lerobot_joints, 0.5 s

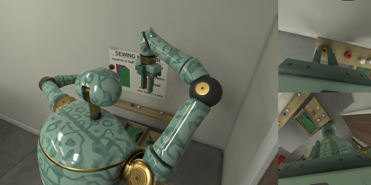R joints 146 14 -87 89 -88 130 -137, 315 -18 1354, 0 0 -100, -13 -99 0, 30. L joints 108 88 -113 94 101 -73 47, 446 576 985, 32 11 -94, 31 -95 0, 20. Torso joints 358. Base. Camera -196 -446 1749, 62 58 -53, 68 -73 1
{"right_j1.pos": 145.5, "right_j2.pos": 13.9, "right_j3.pos": -87.5, "right_j4.pos": 88.7, "right_j5.pos": -87.9, "right_j6.pos": 129.6, "right_j7.pos": -137.2, "right_grip.pos": 27, "left_j1.pos": 108.2, "left_j2.pos": 88.3, "left_j3.pos": -112.8, "left_j4.pos": 94.2, "left_j5.pos": 100.6, "left_j6.pos": -72.8, "left_j7.pos": 47.4, "left_grip.pos": 18, "t1.pos": 358.4, "forward.pos": 0.0, "left.pos": 0.0, "turn_left.pos": 0.0}

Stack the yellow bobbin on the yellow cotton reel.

{"right_j1.pos": 145.6, "right_j2.pos": 13.9, "right_j3.pos": -87.4, "right_j4.pos": 88.8, "right_j5.pos": -87.9, "right_j6.pos": 129.6, "right_j7.pos": -137.2, "right_grip.pos": 27, "left_j1.pos": 108.8, "left_j2.pos": 88.9, "left_j3.pos": -111.8, "left_j4.pos": 94.8, "left_j5.pos": 101.4, "left_j6.pos": -74.9, "left_j7.pos": 47.8, "left_grip.pos": 15, "t1.pos": 358.4, "forward.pos": 0.0, "left.pos": 0.0, "turn_left.pos": 0.0}
